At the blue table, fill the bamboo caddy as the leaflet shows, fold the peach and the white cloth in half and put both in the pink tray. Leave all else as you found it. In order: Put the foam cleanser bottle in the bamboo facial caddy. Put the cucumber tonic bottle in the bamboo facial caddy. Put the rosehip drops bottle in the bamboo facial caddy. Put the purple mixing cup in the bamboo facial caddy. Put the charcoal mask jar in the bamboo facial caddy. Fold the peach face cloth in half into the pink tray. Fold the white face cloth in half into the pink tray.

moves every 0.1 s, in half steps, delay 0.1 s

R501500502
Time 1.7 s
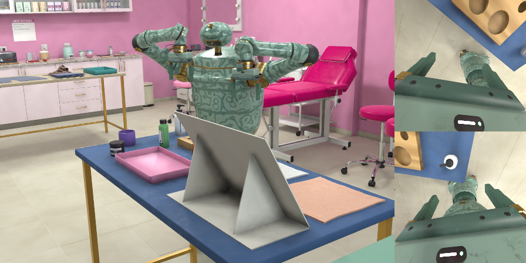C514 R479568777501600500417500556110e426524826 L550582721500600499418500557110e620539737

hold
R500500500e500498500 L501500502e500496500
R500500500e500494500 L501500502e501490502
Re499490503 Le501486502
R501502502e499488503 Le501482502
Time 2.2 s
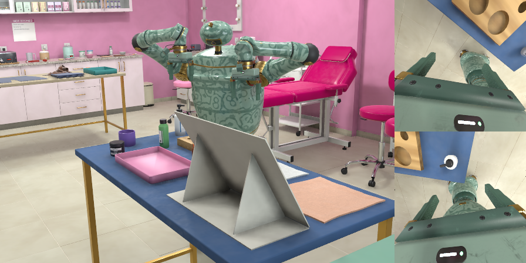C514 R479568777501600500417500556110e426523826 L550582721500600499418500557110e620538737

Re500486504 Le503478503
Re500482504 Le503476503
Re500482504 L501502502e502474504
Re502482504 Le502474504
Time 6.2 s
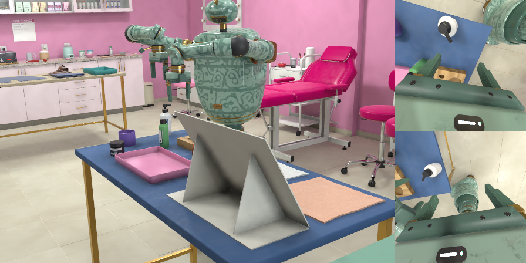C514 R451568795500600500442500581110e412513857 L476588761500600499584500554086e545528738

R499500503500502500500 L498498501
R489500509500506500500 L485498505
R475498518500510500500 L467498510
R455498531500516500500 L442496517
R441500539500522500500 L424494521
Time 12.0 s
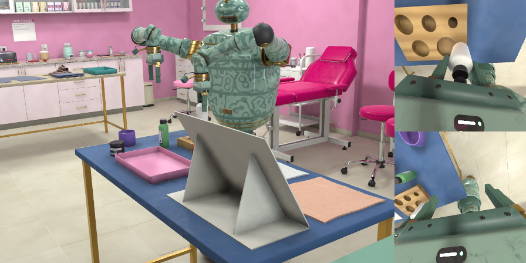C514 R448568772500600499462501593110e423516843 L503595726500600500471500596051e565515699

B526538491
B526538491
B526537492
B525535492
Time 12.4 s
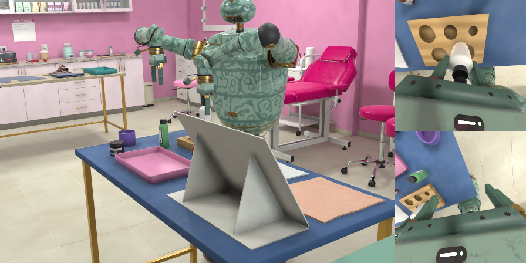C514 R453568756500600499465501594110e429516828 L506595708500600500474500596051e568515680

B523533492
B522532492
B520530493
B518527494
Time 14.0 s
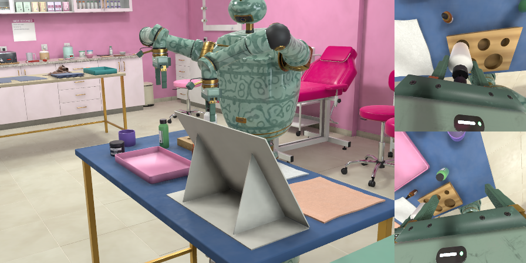C514 R459568729500600500469501595109e440516800 L511595679499600500478500598051e571515646

R504538470500534500491 L503520501
R505554456500548500480 L502518499
R506564449500556500500 L502510499
R507570447499560503492
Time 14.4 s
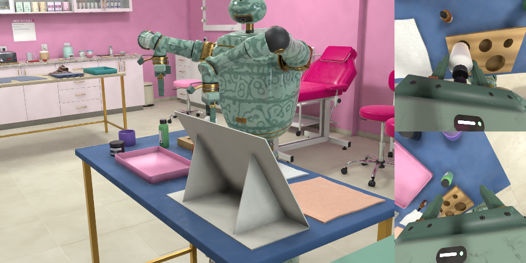C514 R460578722500600500498500600087e438520793 L511599679500600500478500598051e571517646

R507568447499560503500 L501498502
R505560452498554501496
R503544463498540501500
R503528477498526501500
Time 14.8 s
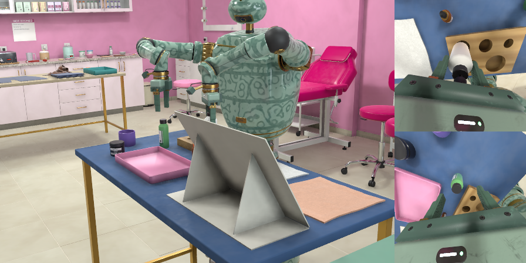C514 R461592711500600501538499592075e438528781 L511599679500600500478500598051e570518646

R502512490
hold
hold
hold
hold
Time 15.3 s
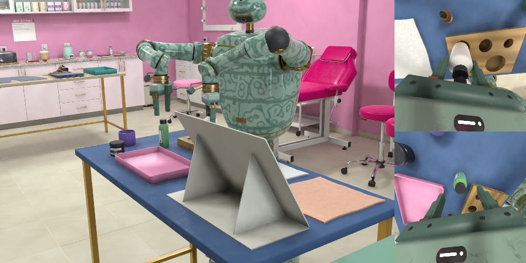C514 R461594709500600500545500589075e438530778 L511599679500600500478500598051e570518646

R503498501500502500500
hold
R501498502500500500500
hold
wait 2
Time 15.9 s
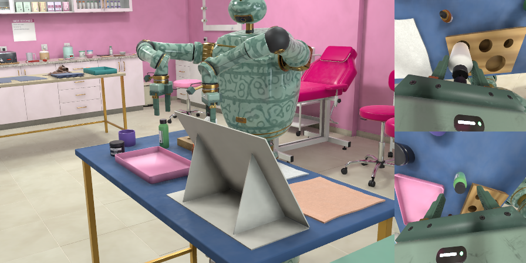C514 R461594709500600500546500589075e438530778 L511599679500600500478500598051e570518646

R502518499 L499504507499500498500
R502540499 L496508511
R500564500 L495512509
R502576499 L500512504
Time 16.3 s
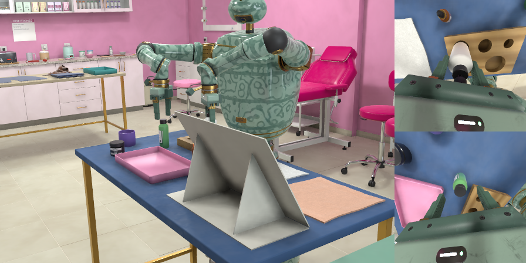C514 R462600709500600500546500589075e438533777 L510601680500600500478500598051e569518647

R503568501 L503516501
R503550501 L502520499
R500528500 L501522502
R500512500 L501522502
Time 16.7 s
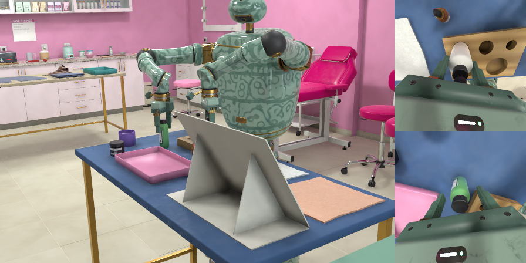C514 R462613709500600500546500589075e438540776 L510605681500600500478500598051e568521646

L500516500
R503500501 L502510499
L503504501
hold
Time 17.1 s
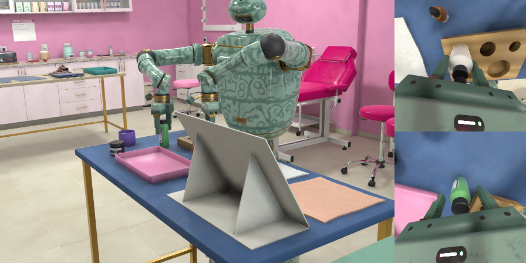C514 R462614709500600500546500589075e438541776 L510609681500600500478500598051e567524646

hold
L500498500
hold
R500498500500500500460 L500500500500502500519
R500498500500500500460
R501500502500500500460
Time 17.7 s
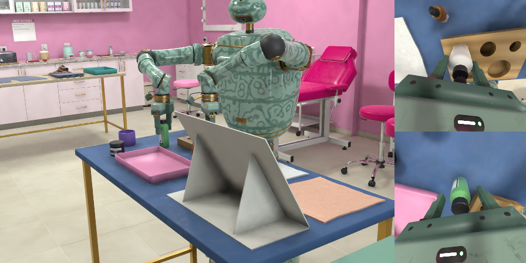C514 R462614709500600500546500589070e438541776 L510609681500600500478500598069e567524646

R501500502500500500460
hold
hold
L501490502
L501476502
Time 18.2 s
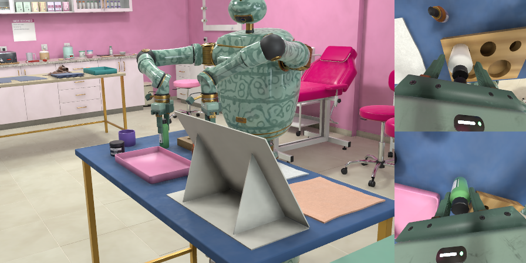C514 R462614709500600500546500589041e438541776 L510609681501600500479500598070e567524646

L500454500
L500428500
R501492502 L497406499
R501482502 L497398497499502498500
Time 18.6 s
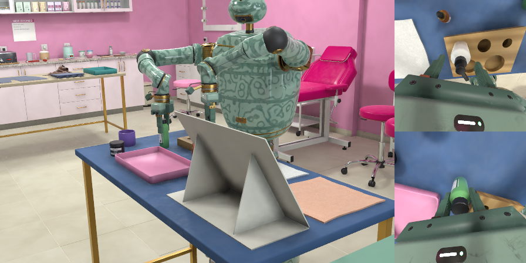C514 R462614709500600500546500589041e438541776 L510597680500600500479500598070e569518647

R505462498 L486410482499512498497
R514440496 L471432460502524499500
R533430490 L461468441502534499496
R559436480 L454512431500540500500
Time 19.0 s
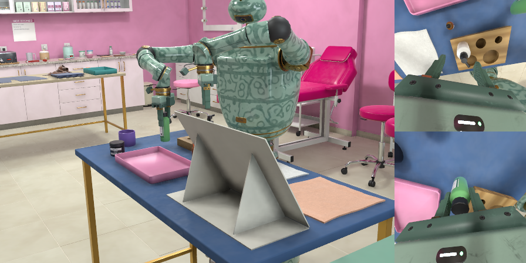C514 R464605709500600500546500589041e438537776 L506580675501600500491500600063e572509648

R584452473 L455548433500540500500
R603472470500498500500 L465574446500532500500
R608492467 L477574462498522501497
R604510469 L486556478499514503500
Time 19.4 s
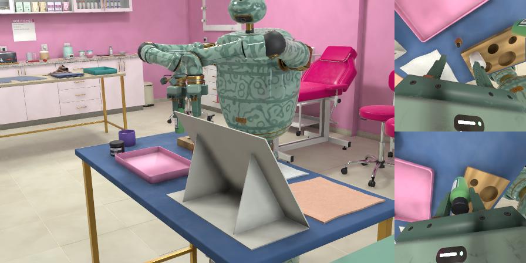C514 R483596703500600500545500589041e442532765 L497591662501600501517499599060e567521647

R586518477 L493534490499508503500
R559518485 L497514497
R532512492 L498502501498500501500
R512506497
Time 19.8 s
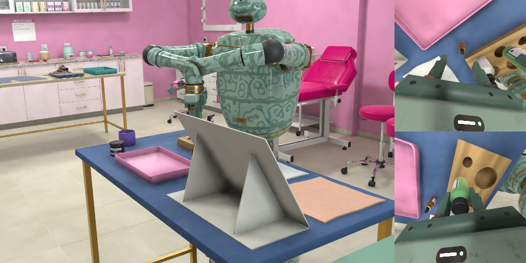C514 R499600698500600500545500589041e449535751 L496597660500600501522499598060e566528646

L501500502
hold
hold
R505502496 L501516502
R509504491 L499536503
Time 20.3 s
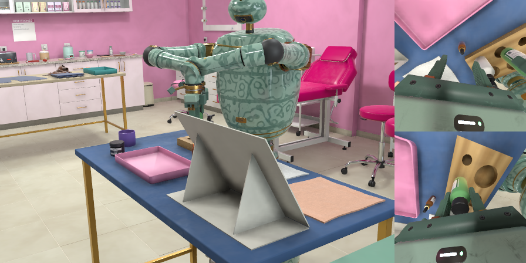C514 R499601698500600500545500589041e450536750 L495597660500600500521500598060e566528646

R509506491499502503500 L499558503
R506506495 L498574505
R504510498 L499580507
R502516499 L498578505498500501500
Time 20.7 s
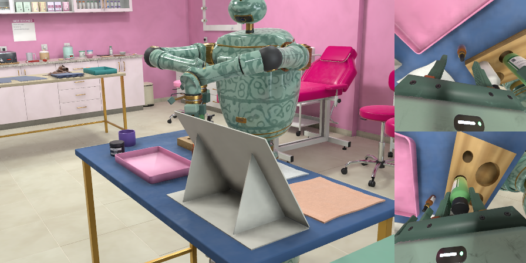C514 R501602696499600500546500589041e451537748 L495608660501600500521500598060e564535646

R500520500 L499564503
R500522500 L499544503
R501524502 L500524504
R501522502 L501512502
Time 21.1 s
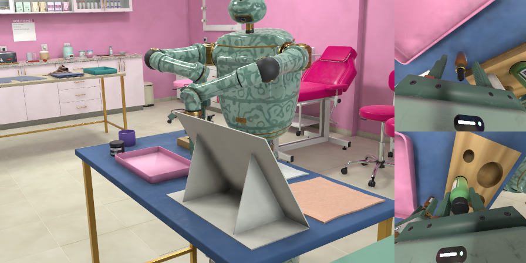C514 R501607696499600500546500589041e451539747 L494622661501600500521500598060e562544648

R501518502
R500512500
hold
hold
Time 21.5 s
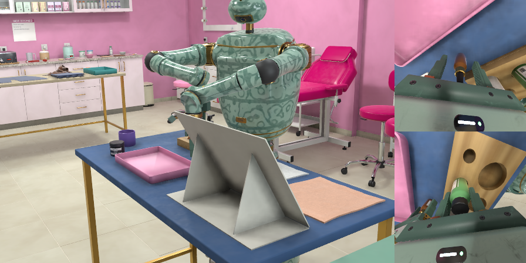C514 R501611696499600500546501589041e452542747 L494624661500600500521500598060e562545648

hold
R501498502
hold
L501498502
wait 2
R501500502500500500521 L501498502500500500460
L501498502500500500460
L502498499500500500460
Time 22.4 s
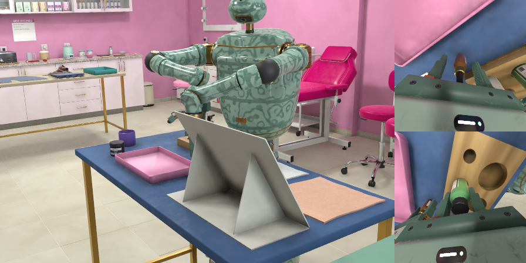C514 R501611696499600500546501589045e452542747 L495624661500600500521500598060e562545648

R502498499 L502500499500500500469
R502496499
R500484500
R501468502
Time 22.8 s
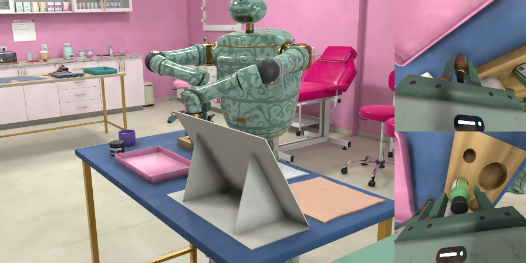C514 R501611696499600500546501589062e452542747 L495624661500600500521500598026e562545648

R499440503
R495422502500500500503
R477426508
R457446517502500499506 L501498502
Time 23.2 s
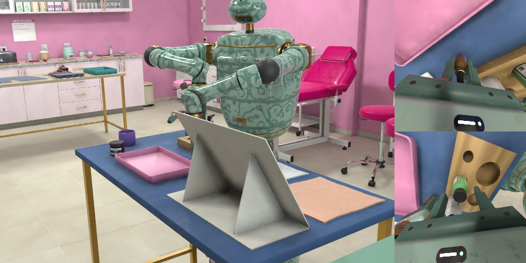C514 R500599696499600499546501589065e451535749 L495624661500600500521500598026e562545648

R426478526 L501486502
R405504532500500500507 L497470503e497476499
R390520538 L490450511500502500500e495464502
R387526542500500500508 L479438522500506500500e483464510
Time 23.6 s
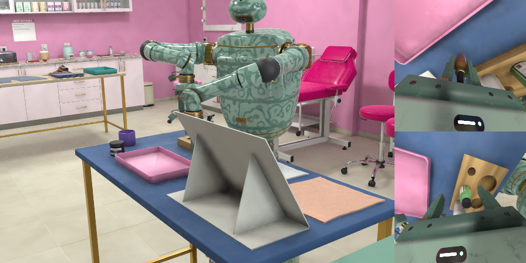C514 R486594701500600500546500589078e444530760 L495621661500600500521500598026e562543647

R386528540 L460440544500514500500e465470524
R386528540502500499507 L445450568500522500500e446478541
R384528541 L443466593500528500500e438488552
R384528541500500500507 L453478611500532500500e441494555
